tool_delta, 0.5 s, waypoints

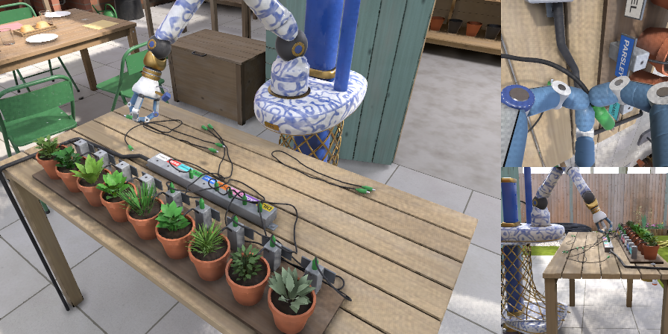R -378 595 1090, -34 87 -35, -84 -45 -31, 1, tips 0 -3 133, 11 7 132, -9 5 133. Base. Camera 736, -1 58 81, 100 1 0

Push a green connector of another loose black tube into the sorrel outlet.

R545503501483519596499t500505496i494496496m507495495 B500500500
